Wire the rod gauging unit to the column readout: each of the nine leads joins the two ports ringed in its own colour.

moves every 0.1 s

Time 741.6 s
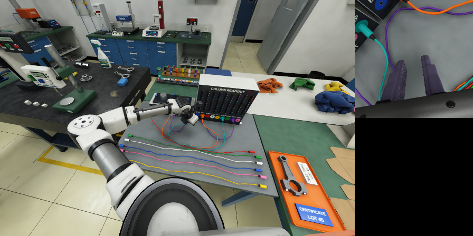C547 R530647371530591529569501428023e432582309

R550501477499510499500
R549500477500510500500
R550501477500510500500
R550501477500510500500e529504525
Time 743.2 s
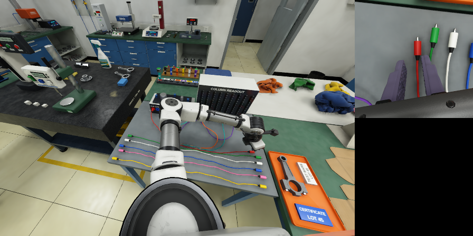C547 R611657334541591506515500401023e496589340

R515523499500508500500
R509515500500505499500
R504507500500503499500
hold
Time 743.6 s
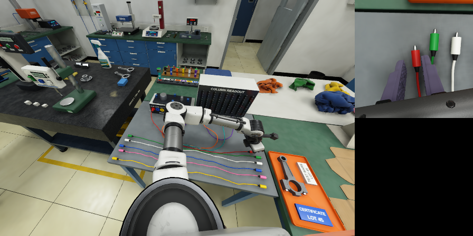C547 R615662334542591503508500400023e500594340

R500500500
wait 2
R501503501500503500500
R502507501500506500500
R503514501500507500500
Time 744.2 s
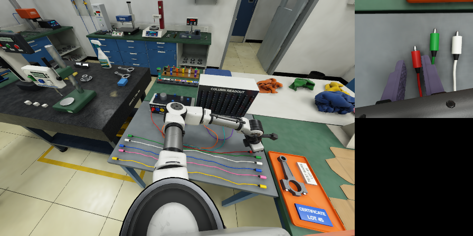C547 R615664334543590501503500400023e501595340

R504519501500507500500e506506499
R503517500500505500500e506505499
R502512500e504505499
R501507500e502504499
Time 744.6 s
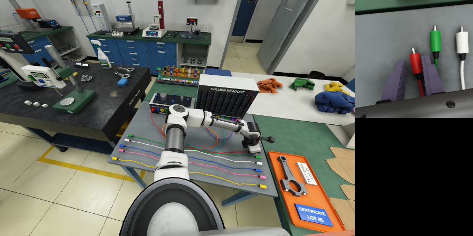C547 R616671334542591498496500400023e503598339

Re501503499
hold
R500500500500500500476
hold
